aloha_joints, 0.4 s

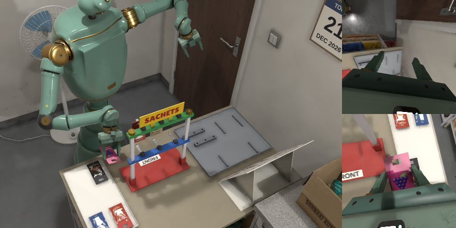R joints 26 39 -49 113 54 -122 -72, 429 -274 124, 39 -35 -85, -35 -91 21, 66. L joints 126 76 -114 127 120 -124 61, 380 416 386, 21 37 -90, 45 78 43, 77. Torso joints 454. Base. Camera 1314 -998 1543, -43 57 -70, 76 65 7
[2.197, 1.331, -1.994, 2.219, 2.101, -2.173, 1.058, 0.70, 0.459, 0.674, -0.858, 1.980, 0.937, -2.135, -1.255, 0.60, 0.454, 0.000, 0.000, 0.000]

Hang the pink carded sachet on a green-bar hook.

[2.196, 1.333, -1.994, 2.220, 2.098, -2.171, 1.056, 0.70, 0.361, 0.342, -0.964, 2.081, 0.722, -2.698, -0.948, 0.57, 0.454, 0.000, 0.000, 0.000]
